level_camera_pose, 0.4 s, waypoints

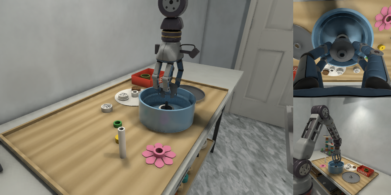R 76 227 555, 1 100 0, -56 1 -83, 50, tips 19 -33 146, 18 33 146, -18 33 146, -18 -33 146. Base. Camera 362, 1 44 90, 100 -1 0
R519557389501600500444501417050t500500500i500500500m500500500r500500500 B500500500

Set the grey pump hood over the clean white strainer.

R519564389501600500444501417035t500513497i500480495m500480495r500520495
